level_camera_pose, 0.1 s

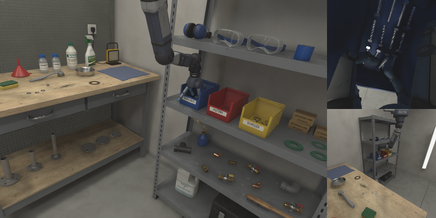R 242 485 1259, 16 97 18, 40 10 -91, 21, tips 0 -19 132, 110 0 133, 0 18 132, -112 0 131. Base. Camera 537, 4 42 91, 100 -9 0
R561621565516597518540510409021t500500500i500500500m500500500r500500500 B500500500

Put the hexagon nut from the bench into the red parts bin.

R561615566528591531535520409021i504500496r497500497
